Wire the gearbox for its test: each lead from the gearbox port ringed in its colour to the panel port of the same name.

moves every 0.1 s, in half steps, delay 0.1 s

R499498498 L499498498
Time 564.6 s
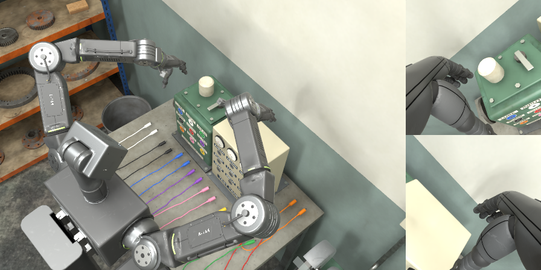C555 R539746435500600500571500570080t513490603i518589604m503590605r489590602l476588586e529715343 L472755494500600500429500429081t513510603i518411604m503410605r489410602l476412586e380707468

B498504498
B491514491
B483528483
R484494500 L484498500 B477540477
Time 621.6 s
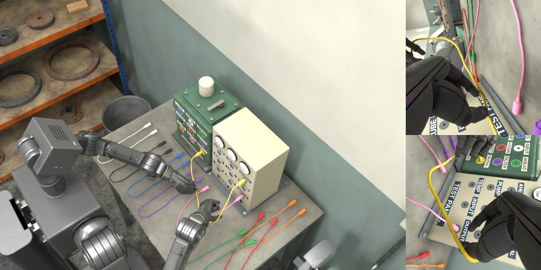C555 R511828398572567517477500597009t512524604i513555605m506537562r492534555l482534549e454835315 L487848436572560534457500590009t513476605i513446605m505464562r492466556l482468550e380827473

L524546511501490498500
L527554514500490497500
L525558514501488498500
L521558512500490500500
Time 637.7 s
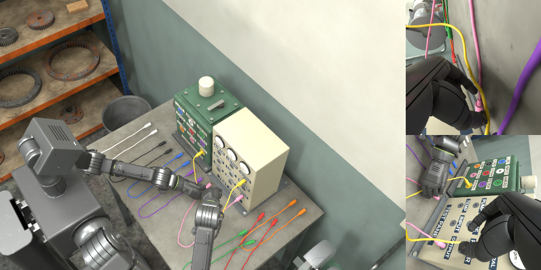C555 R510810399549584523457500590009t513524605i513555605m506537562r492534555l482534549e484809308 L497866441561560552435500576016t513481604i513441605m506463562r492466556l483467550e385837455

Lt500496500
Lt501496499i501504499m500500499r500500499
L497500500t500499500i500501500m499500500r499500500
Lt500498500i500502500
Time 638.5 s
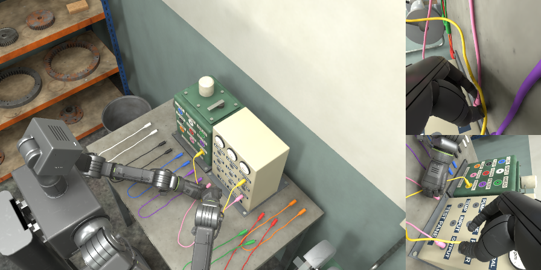C555 R510810399549584523457500590009t513524605i513555605m506537562r492534555l482534549e484809308 L497866441558560554432500573004t513473604i514450604m505463561r492466554l482467549e385838452

Lt500496500i500504500
Lt500494500i500506500
Lt500498499i500502499
Lt501492498i502508497m500500499r500500498l500500499
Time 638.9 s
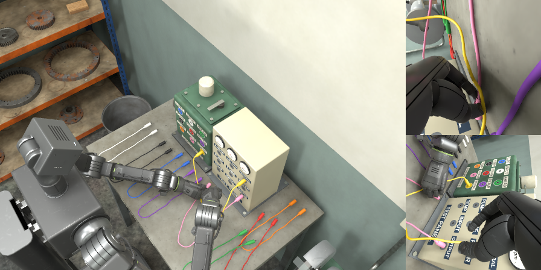C555 R510810399549584523457500590009t513524605i513555605m506537562r492534555l482534549e484809308 L497866441558560554432500573001t512471605i513451606m505463562r491467556l482467550e385838452

Lm500500497l500500498
Li501507498r500500497
Lm500500497l501500498
L497496500m500500498r500499498l501499498
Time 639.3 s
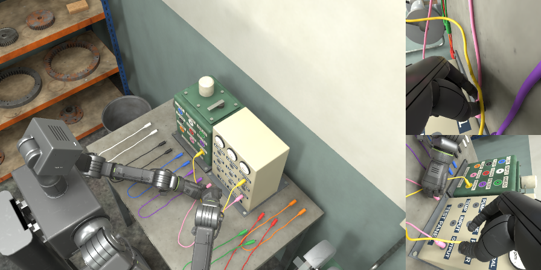C555 R510810399549584523457500590009t513524605i513555605m506537562r492534555l482534549e484809308 L497866441558560554432500573000t513469605i514453606m505463560r491467554l482467548e385838452

L497482500m500500498
L495466496
L487448487
L476436479
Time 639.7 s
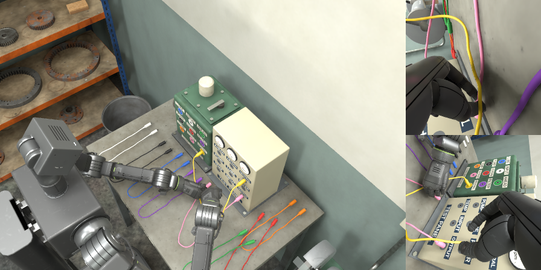C555 R510810399549584523457500590009t513524605i513555605m506537562r492534555l482534549e484809308 L497864441558560554432500573000t513469605i514453606m505463558r492466552l482466547e385837453

L471438472
L471446475
L481466482
L489482491
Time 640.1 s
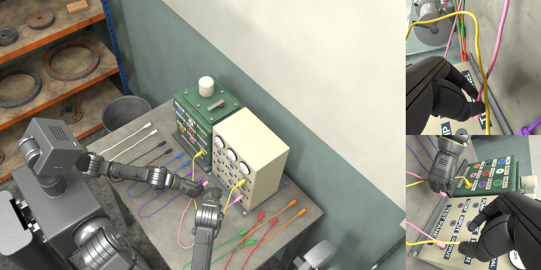C555 R510810399549584523457500590009t513524605i513555605m506537562r492534555l482534549e484809308 L494854437558560554432500573000t513469605i514453606m505463558r492466552l482466547e383838453

hold
hold
hold
L497498500
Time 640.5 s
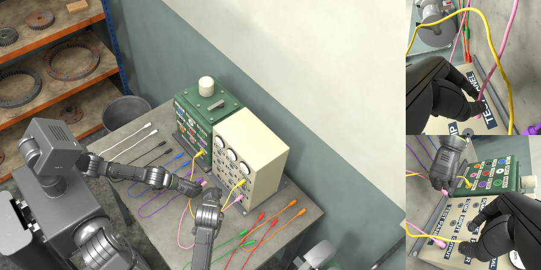C555 R510810399549584523457500590009t513524605i513555605m506537562r492534555l482534549e484809308 L493852436558560554432500573000t513469605i514453606m505463558r492466552l482466547e383838453

hold
L496488502
L493470502500502500500
L479452514500504500500
L459438536499508502500
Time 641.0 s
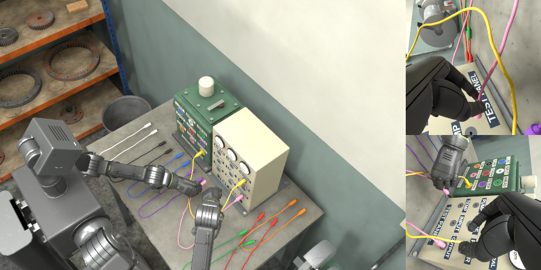C555 R510810399549584523457500590009t513524605i513555605m506537562r492534555l482534549e484809308 L492850436559560554432500574000t513469605i514453606m505463558r492466552l482466547e383838453

L438440563499510502500
L422452584499510502500t500493498i501508498r500500499l500500499
L414466598499510502500t500492498m500500499r500499498
L409474604498508503500t501491497i502510497m500500498l500500499e400446589
